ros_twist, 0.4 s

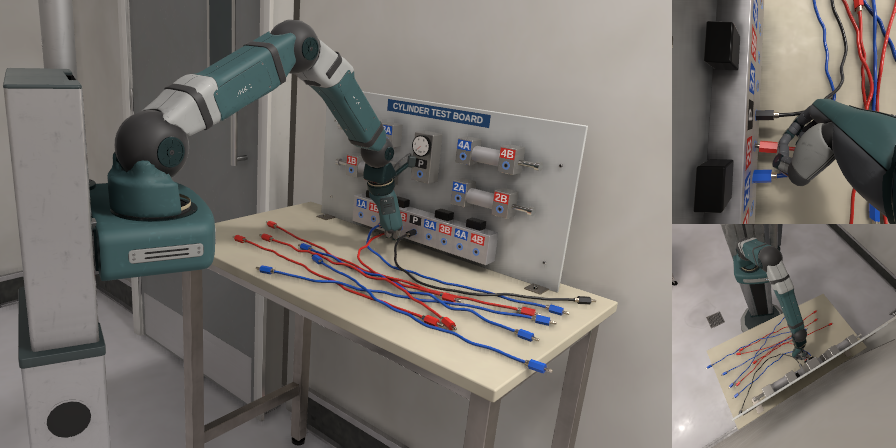R 681 261 901, 38 65 -66, -8 -69 -72, 0, tips 17 39 106, 20 49 107, 7 46 62. Base. Camera -114 -1030 1396, 42 85 -31, 90 -43 5

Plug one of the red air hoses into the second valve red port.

twist: {linear: {x: -0.012, y: -0.005, z: -0.007}, angular: {x: 0.00, y: 0.00, z: 0.00}}
gripper: {position: 0.000}
thumb: {thumb_x: -0.001, thumb_y: -0.024, thumb_z: 0.008}
index: {index_x: -0.003, index_y: 0.027, index_z: 0.009}
middle: {middle_x: -0.001, middle_y: -0.003, middle_z: 0.011}
cmd_vel: {linear: {x: 0.000, y: 0.000}, angular: {z: 0.000}}
